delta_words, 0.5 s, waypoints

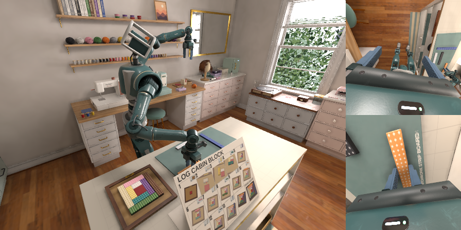R 98 675 681, 0 100 1, 63 1 -78, 29. L 130 170 1475, 0 100 0, 41 0 -91, 110. Base. Camera 1555, 0 45 89, 100 0 0

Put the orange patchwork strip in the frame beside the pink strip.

R left 18 up 28 near 4 close 6 B500500500
